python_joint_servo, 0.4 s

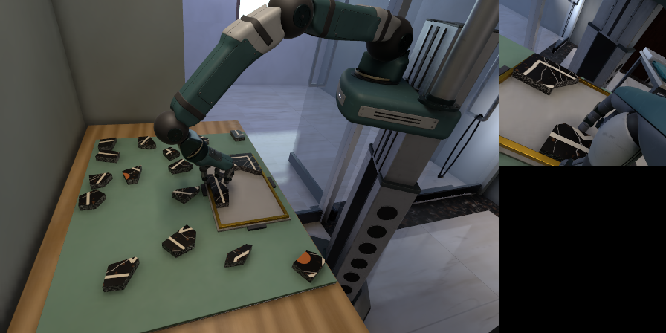R joints -39 77 61 80 -158, 446 280 41, 9 -22 -97, -93 -37 -1, 27, tips 15 17 124, 15 75 125, 6 44 63. Torso joints 808. Base. Camera 261 866 515, 13 -82 -56, -97 -23 11
arm.servo_j([-0.684, 1.344, 1.073, 1.400, -2.755])
arm.gripper.move(0.027)
arm.move_thumb(0.015, 0.017, 0.124)
arm.move_index(0.015, 0.075, 0.125)
arm.move_middle(0.006, 0.044, 0.063)
torso.move(0.808)
base.move(0.000, 0.000, 0.000)

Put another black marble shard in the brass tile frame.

arm.gripper.move(0.033)
arm.move_thumb(0.015, 0.014, 0.124)
arm.move_index(0.015, 0.079, 0.125)
arm.move_middle(0.006, 0.044, 0.069)
